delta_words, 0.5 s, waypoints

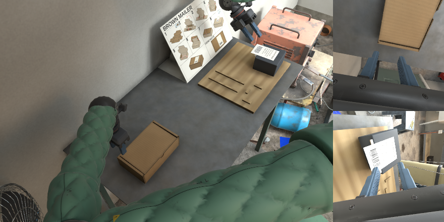R 366 879 1110, 61 66 -43, 57 -75 -35, 38. L -223 878 527, 3 100 -2, 78 -3 -62, 40. Camera 1041, -5 79 61, 100 6 0

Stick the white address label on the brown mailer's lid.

R right 4 down 18 away 5 tipaway 1 cw 1 tipright 2 open 4 L right 0 tipaway 0
